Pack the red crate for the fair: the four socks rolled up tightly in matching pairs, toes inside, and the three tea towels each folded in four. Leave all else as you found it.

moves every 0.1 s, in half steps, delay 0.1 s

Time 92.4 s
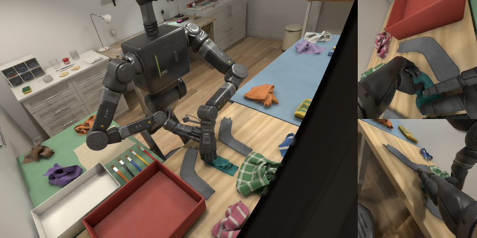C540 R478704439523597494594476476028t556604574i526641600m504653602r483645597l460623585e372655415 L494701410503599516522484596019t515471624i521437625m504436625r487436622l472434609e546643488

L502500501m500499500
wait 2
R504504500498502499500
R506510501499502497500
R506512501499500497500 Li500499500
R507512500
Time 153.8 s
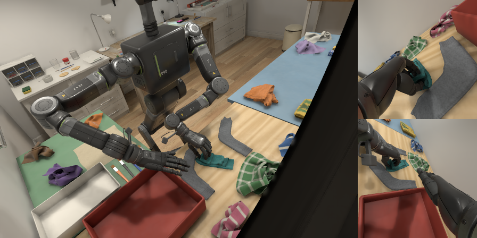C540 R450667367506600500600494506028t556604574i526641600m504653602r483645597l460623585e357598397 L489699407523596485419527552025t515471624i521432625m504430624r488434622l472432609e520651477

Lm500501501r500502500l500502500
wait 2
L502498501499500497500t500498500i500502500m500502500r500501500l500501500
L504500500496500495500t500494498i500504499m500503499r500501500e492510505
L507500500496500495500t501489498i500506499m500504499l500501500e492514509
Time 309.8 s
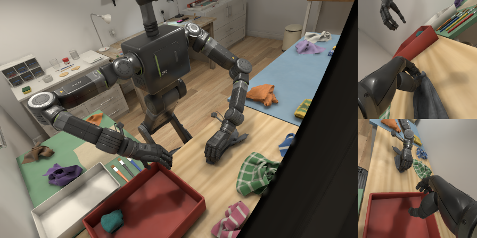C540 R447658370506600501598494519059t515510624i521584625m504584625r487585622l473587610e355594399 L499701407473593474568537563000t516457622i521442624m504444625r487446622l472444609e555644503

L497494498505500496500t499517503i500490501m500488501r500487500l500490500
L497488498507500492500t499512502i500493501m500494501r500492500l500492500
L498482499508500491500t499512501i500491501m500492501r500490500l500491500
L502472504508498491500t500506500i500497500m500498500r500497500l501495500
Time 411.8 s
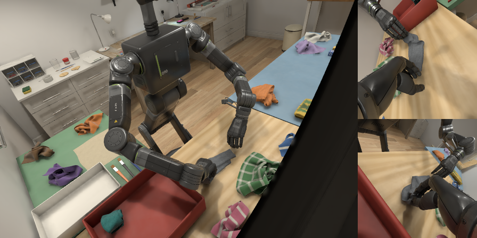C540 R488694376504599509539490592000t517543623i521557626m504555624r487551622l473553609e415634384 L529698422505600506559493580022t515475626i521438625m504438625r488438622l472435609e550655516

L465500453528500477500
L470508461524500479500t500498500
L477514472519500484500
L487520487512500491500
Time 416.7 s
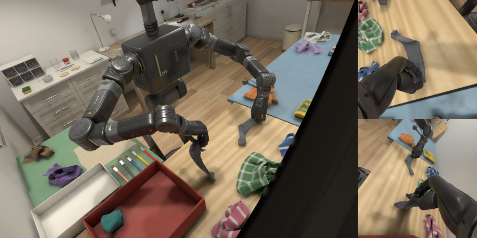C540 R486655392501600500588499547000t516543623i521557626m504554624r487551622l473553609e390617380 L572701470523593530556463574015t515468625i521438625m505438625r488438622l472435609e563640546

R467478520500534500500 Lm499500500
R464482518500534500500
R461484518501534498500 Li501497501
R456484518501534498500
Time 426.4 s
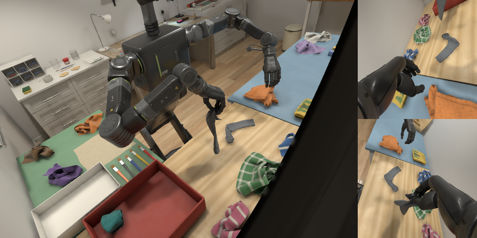C540 R509636417497600498596504528000t516543623i521557626m504555624r487551622l473553609e421615377 L588664492499600493512507599035t515478625i521428625m504428626r487427622l472426609e558600585

R554496546500486500500
R551498547500486500500
R548498548500488500500
R548498548500490500500
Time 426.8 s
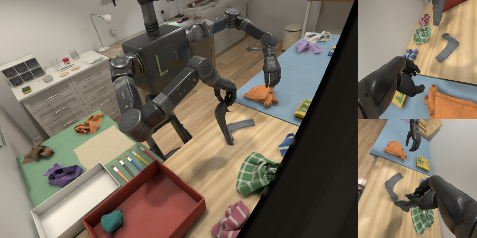C540 R521636427495600497592505538000t516543623i521557626m504555624r487551622l473553609e437614380 L588664492499600493512507599035t515478625i521428625m504428626r487427622l472426609e558600585

R547498547500492500500e561486523
R546500548500492500500e559488526
R543500549500494500500
R543502549500494500500
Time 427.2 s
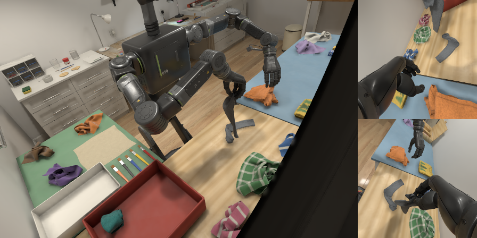C540 R532636438495600497590506544000t516543623i521557626m504555624r487551622l473553609e451612385 L588664492499600493512507599035t515478625i521428625m504428626r487427622l472426609e558600585

R542504551500494500500
R541504553499494497500
R542504554499494497500
R541504553500492500500
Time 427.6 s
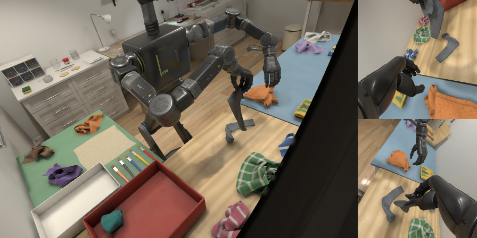C540 R541637449495600496588506547000t516543623i521557626m504554624r487551622l473553609e462612392 L588664492499600493512507599035t515478625i521428625m504428626r487427622l472426609e558600585

R540506554500492500500
R537506555500494500500
R535506551500494500500e540480538
R529506545e534470532
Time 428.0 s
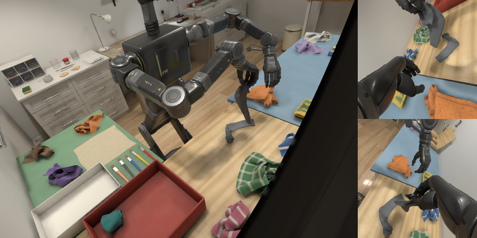C540 R550639461494600496585507552000t516543623i521557626m504554624r487551622l473553609e473611402 L588664492499600493512507599035t515478625i521428625m504428626r487427622l472426609e558600585

R521504536499496497500e525472524
R514502527e520482521
R506500513500498500500e510486511
Re504494505
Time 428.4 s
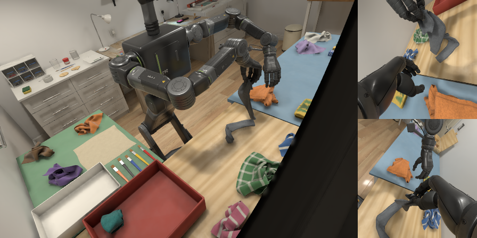C540 R555640468494600495584507554000t516543623i521557626m504554624r487551622l473553609e478606407 L588664492499600493512507599035t515478625i521428625m504428626r487427622l472426609e558600585

hold
hold
hold
hold
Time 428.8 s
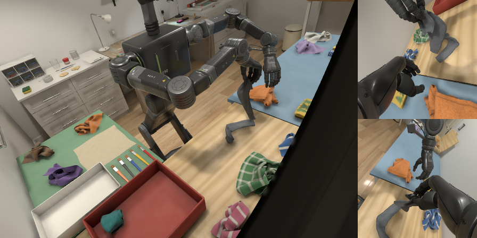C540 R555640468494600496584507554000t516543623i521557626m504554624r487551622l473553609e478605407 L588664492499600493512507599035t515478625i521428625m504428626r487427622l472426609e558600585

R497498498
R495498497
hold
hold
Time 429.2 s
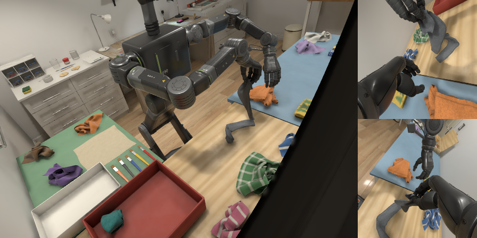C540 R555640468494600496584507554000t516543623i521557626m504554624r487551622l473553609e478605407 L588664492499600493512507599035t515478625i521428625m504428626r487427622l472426609e558600585

hold
R497498501
hold
hold
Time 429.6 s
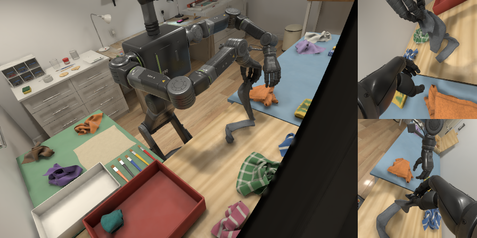C540 R555640468494600496584507554000t516543623i521557626m504554624r487551622l473553609e478605407 L588664492499600493512507599035t515478625i521428625m504428626r487427622l472426609e558600585

hold
hold
hold
hold
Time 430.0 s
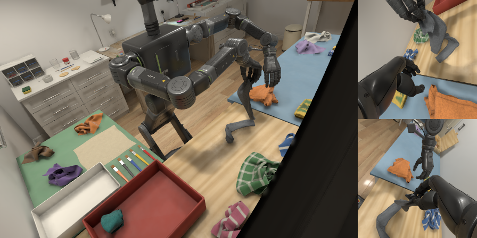C540 R555640468494600496584507554000t516543623i521557626m504554624r487551622l473553609e478605407 L588664492499600493512507599035t515478625i521428625m504428626r487427622l472426609e558600585

hold
hold
hold
hold
R494500506501498498500
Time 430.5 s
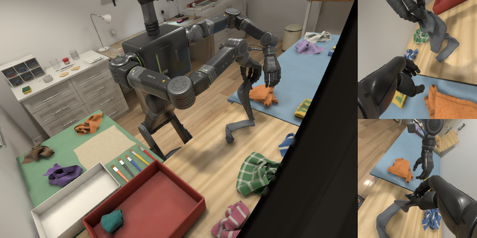C540 R555640468494600496584507554000t516543623i521557626m504554624r487551622l473553609e478605407 L588664492499600493512507599035t515478625i521428625m504428626r487427622l472426609e558600585

R490504513501496498500e502494501
R483508520501496498500e501482498
R482510526501494498500e501474498
R480514530501492498500e503476502
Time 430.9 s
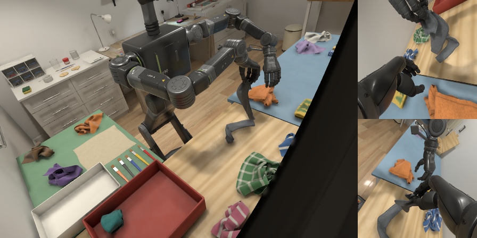C540 R553641470495600496583506556000t516543623i521557626m504554624r487551622l473553609e478604406 L588664492499600493512507599035t515478625i521428625m504428626r487427622l472426609e558600585

R479516532501492498500e503476502
R480514530504492498500e503478502
R480512525504494498500e502490501
R484508519501496498500
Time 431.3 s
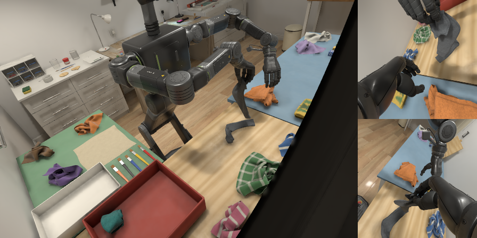C540 R550645477497600497579505561000t516543623i521557626m504554624r487551622l473553609e478599406 L588664492499600493512507599035t515478625i521428625m504428626r487427622l472426609e558600585

R487506513500496500500
R489510503500496500500
R489514491500496500500
R488522481500494500500
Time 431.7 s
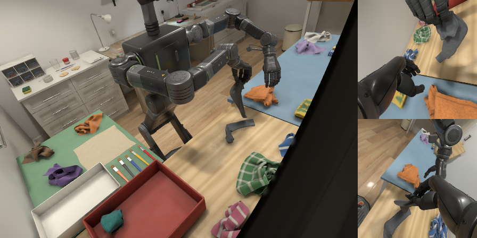C540 R547647480497600497577504563000t516543623i521557626m504554624r487551622l473553609e478599406 L588664492499600493512507599035t515478625i521428625m504428626r487427622l472426609e558600585

R485528475499492502500
R483532471499492502500e485530486
R481532470499492502500e483532485
R480534467498492503500
